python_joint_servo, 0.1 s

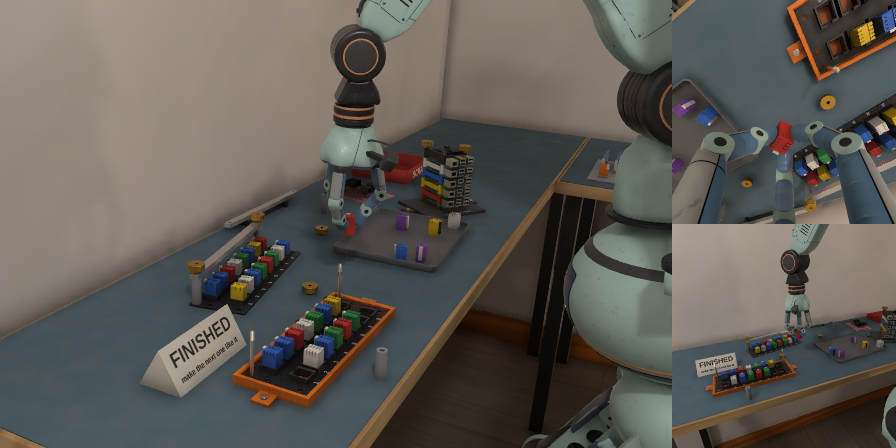R joints -25 23 115 -10 35 1, 388 174 110, 2 -4 -100, 85 52 0, 18, tips 0 -16 146, 15 8 146, -15 9 146. Torso joints 275. Base. Camera -42 1105 465, 41 -85 -34, -89 -45 5
arm.servo_j([-0.429, 0.397, 2.013, -0.173, 0.608, 0.015])
arm.gripper.move(0.018)
arm.move_thumb(0.000, -0.016, 0.146)
arm.move_index(0.015, 0.008, 0.146)
arm.move_middle(-0.015, 0.009, 0.146)
torso.move(0.275)
base.move(0.000, 0.000, 0.000)

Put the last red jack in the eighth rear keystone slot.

arm.servo_j([-0.528, 0.393, 2.033, -0.216, 0.570, -0.227])
arm.gripper.move(0.003)
arm.move_thumb(0.000, -0.010, 0.143)
arm.move_index(0.006, 0.002, 0.141)
arm.move_middle(-0.007, 0.004, 0.142)
